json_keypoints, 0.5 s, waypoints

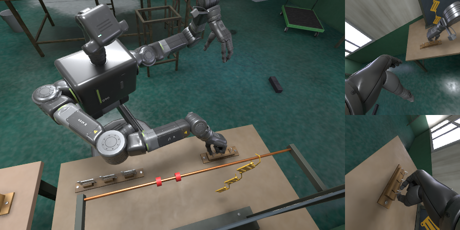R 621 193 58, 30 -17 -94, 49 87 0, 5, tips 15 32 124, 16 61 125, 6 44 74, -10 40 66, -21 39 59. L 349 444 328, 0 -1 -100, -100 0 0, 96, tips 15 12 123, 21 -106 124, 4 -106 125, -13 -107 122, -28 -104 102. Base. Camera 712 -201 778, -42 44 -80, 69 72 4
{"right": {"points": [584.5, 213.2, 170.4, 614.4, 182.0, 57.8, 626.8, 203.9, 57.8], "thumb": [15.0, 32.3, 124.2], "index": [15.8, 61.4, 125.4], "middle": [6.5, 43.5, 74.4], "ring": [-9.8, 40.3, 65.8], "little": [-21.5, 39.2, 59.3]}, "left": {"points": [349.2, 444.4, 448.1, 291.1, 443.7, 328.1, 407.1, 443.8, 328.0], "thumb": [15.0, 12.0, 123.1], "index": [21.1, -105.6, 124.2], "middle": [4.0, -106.2, 125.3], "ring": [-12.6, -106.9, 121.5], "little": [-28.2, -104.4, 102.2]}, "base": [0.0, 0.0, 0.000]}

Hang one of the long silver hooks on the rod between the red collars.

{"right": {"points": [584.6, 213.1, 170.6, 615.7, 183.9, 58.0, 625.7, 201.8, 58.0], "thumb": [15.0, 39.4, 124.3], "index": [16.8, 53.3, 125.6], "middle": [6.4, 43.4, 74.8], "ring": [-9.9, 40.2, 65.8], "little": [-21.2, 39.2, 59.2]}, "left": {"points": [349.4, 444.6, 448.0, 291.3, 443.9, 328.1, 407.3, 443.9, 327.9]}, "base": [0.0, 0.3, 0.000]}
